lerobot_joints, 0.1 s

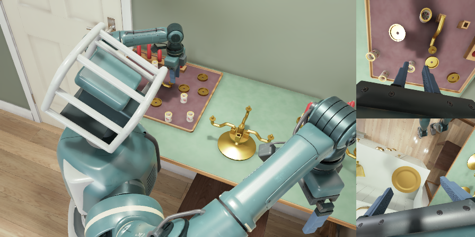R joints -13 144 42 74 -39 115 -156, 372 -305 473, 0 0 -100, 0 100 0, 110. L joints 94 101 -86 107 92 -95 -28, 317 518 117, 3 -2 -100, 57 83 0, 32. Torso joints 466. Base. Camera 58 -603 1040, 17 68 -71, 98 -20 4
{"right_j1.pos": -13.3, "right_j2.pos": 144.3, "right_j3.pos": 42.3, "right_j4.pos": 73.6, "right_j5.pos": -39.3, "right_j6.pos": 115.3, "right_j7.pos": -156.5, "right_grip.pos": 100, "left_j1.pos": 93.6, "left_j2.pos": 100.7, "left_j3.pos": -86.4, "left_j4.pos": 107.3, "left_j5.pos": 92.4, "left_j6.pos": -95.0, "left_j7.pos": -27.6, "left_grip.pos": 29, "t1.pos": 466.3, "forward.pos": 0.0, "left.pos": 0.0, "turn_left.pos": 0.0}

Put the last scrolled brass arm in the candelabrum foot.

{"right_j1.pos": -13.2, "right_j2.pos": 144.3, "right_j3.pos": 42.2, "right_j4.pos": 73.7, "right_j5.pos": -39.3, "right_j6.pos": 115.1, "right_j7.pos": -156.5, "right_grip.pos": 100, "left_j1.pos": 94.3, "left_j2.pos": 105.3, "left_j3.pos": -88.7, "left_j4.pos": 102.7, "left_j5.pos": 90.2, "left_j6.pos": -94.8, "left_j7.pos": -37.0, "left_grip.pos": 29, "t1.pos": 466.8, "forward.pos": 0.0, "left.pos": 0.0, "turn_left.pos": 0.0}
